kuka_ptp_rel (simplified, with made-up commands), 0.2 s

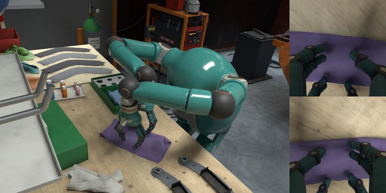R joints 132 33 -82 91 -75 83 150, 459 83 31, 4 6 -100, -43 90 4, 44, tips 0 -31 146, 12 30 147, -12 30 147. L joints 126 56 -86 86 -71 91 -6, 543 123 31, -8 1 -100, 44 -90 -5, 44, tips 0 31 146, 12 -30 147, -12 -30 147. Torso joints 375. Base. Camera 978 697 654, -56 -66 -51, -79 61 7

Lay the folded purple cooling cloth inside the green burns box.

R: PTP_REL {A1 -0.24, A2 -0.14, A3 -0.17, A4 0.09, A5 -0.27, A6 -0.27, A7 0.14}
L: PTP_REL {A1 -0.39, A2 0.11, A3 -0.06, A4 0.29, A5 -0.24, A6 -0.36, A7 -0.08}
L: GRIP(44.9)
